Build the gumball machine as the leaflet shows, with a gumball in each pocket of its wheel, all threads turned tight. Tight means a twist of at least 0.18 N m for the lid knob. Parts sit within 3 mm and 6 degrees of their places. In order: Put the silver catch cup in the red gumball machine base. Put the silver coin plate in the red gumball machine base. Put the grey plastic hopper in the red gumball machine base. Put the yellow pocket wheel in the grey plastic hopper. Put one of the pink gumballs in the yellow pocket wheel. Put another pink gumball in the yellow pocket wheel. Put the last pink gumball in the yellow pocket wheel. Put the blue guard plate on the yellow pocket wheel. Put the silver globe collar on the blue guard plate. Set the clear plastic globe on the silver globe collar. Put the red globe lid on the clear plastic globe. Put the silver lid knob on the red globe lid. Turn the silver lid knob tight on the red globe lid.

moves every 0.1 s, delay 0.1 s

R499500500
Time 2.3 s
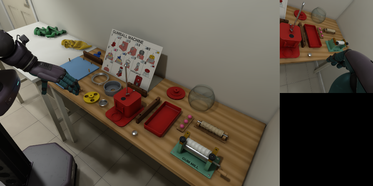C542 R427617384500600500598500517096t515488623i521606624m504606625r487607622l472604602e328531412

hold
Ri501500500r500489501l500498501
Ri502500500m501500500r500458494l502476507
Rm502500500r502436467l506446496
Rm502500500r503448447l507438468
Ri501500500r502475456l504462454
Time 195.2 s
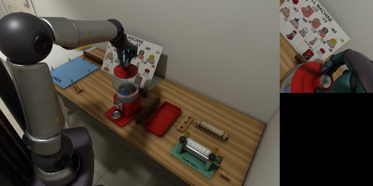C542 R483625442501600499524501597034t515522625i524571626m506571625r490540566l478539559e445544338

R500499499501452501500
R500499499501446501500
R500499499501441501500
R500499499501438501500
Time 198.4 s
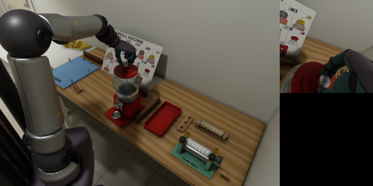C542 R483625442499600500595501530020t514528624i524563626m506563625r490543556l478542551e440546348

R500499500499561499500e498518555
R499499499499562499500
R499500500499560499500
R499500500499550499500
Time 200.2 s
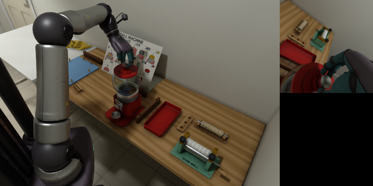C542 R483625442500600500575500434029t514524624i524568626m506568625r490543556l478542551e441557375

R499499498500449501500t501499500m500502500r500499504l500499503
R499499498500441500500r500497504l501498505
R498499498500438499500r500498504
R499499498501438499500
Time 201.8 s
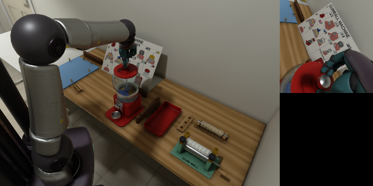C542 R483625442501600499482501598035t515522624i524572626m506571625r490540566l478539560e454546341

R500499499501438501500
R500499499500442501500
R500500498500452500500
R500500498500466500500t500505500i500493499m500495500
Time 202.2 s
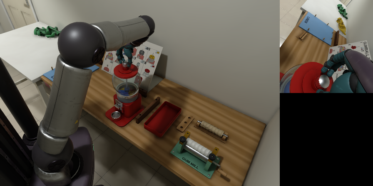C542 R483625442500600500428500569035t515522624i524572626m506571625r490540566l478539560e468552346

R499500498500482500500
Ri500494500m500495500
Rt500504500i500495500m500495500
Rt500504500i500495500m500495500
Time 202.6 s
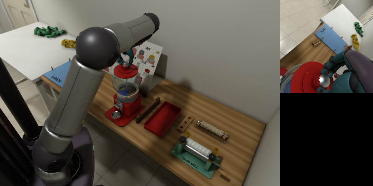C542 R483625442500600500414500551025t515526624i524566626m506566625r490540566l478539560e475557351

R499499499500502500500t500499500i499500500m500495500
Rt500502499i499498499m500499499
R500499498500503500500t501508498i499495498m500497498r500500499l501500499
R500499498500507500500t501512497i499493498m500496498r500500497l501500497
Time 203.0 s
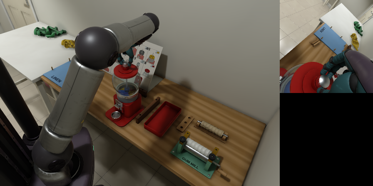C542 R483625442500600500415500553023t515526624i524564625m506563626r490540566l478539560e475556351

R500499498500516500500
R499499498500529500500r500500497
R499499499500544500500r500500497l501500498
R499499499500554500500t502510498m500495498l501500498
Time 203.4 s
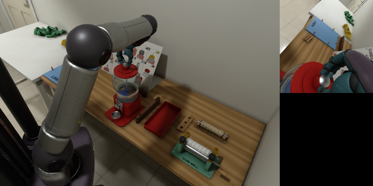C542 R483625442500600500435500576021t514528624i524564625m506563625r490540562l479539556e468552346

R499499499500559499500r500500497l500500498
R499499499500558499500r500500497l500500498
R499499498501552499500t502512497l500500498
R499499498501546500500t503514496i499493498m500495498r500501498l500501498
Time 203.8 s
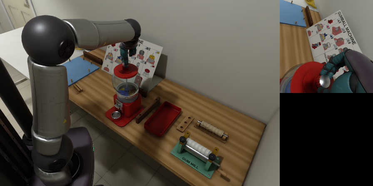C542 R483625442500600499499501600021t514528624i524563625m506563625r491540559l479540554e450545339

R499499499501543500500m500494498l500501498
R499499499500542500500i499492498r499501499
R499499499500541499500r499501499l500501499e480498506
R499500499500542499500l500501499
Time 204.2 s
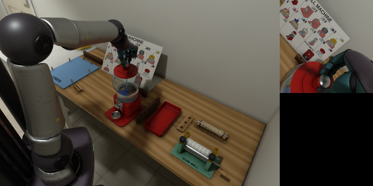C542 R483625442499600500548501588020t514528624i524563625m506563625r490541557l479541552e442544338

R499499500500544499500e485501516
R499499500499547499500r500501499
R499499500499551499500
R499499500499557499500
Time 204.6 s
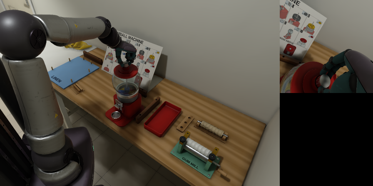C542 R483625442499600500583501556020t514528624i524563625m506563625r490542556l478541551e439544342

R499499500499560499500
R500499500499562499500
R499499500499562499500
R499499500499561499500t505514496i499493498r500501500
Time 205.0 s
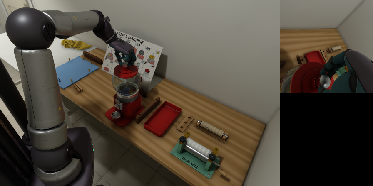C542 R483625442499600501599501487020t513528624i524563625m506563625r490542556l478541551e437548356

R499499500498552500500
R499499500498541500500
R499499500499525500500
hold
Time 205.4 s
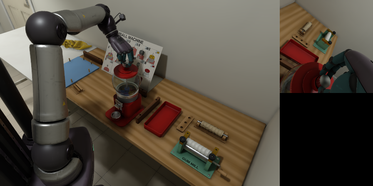C542 R483625442500600500573500432020t513528624i524563625m506563625r490543556l478541551e438557375

hold
Rt506514497m499493497
hold
Rt505511497i499494498m500494497
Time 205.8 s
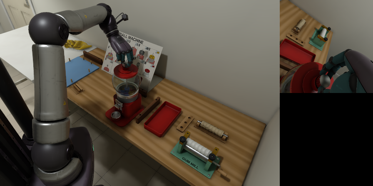C542 R483625442500600500571500429020t514528624i524563625m506563625r490543556l478541551e438557376

Rt501504499i499498499m501498499
R500499500499501501500t499499500i500501500m501501500
Rt499497500i500503500m500503500
R500500499499500500500t500495500i500504500m500505500
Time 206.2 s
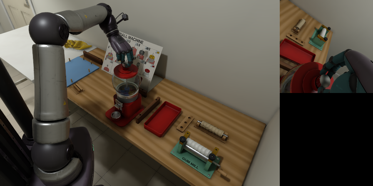C542 R483625442500600500570500429024t513527624i524565626m506565625r490543556l478541551e438557376

R500500499500491500500t501493500i500507500m500507500r500499504l501498502
R499500498500479500500t501497500m500506500l500498505
R499499498500463500500t501499500i500503500m500503500r500497504l501498505
R499499498500450500500r500499505l500499503
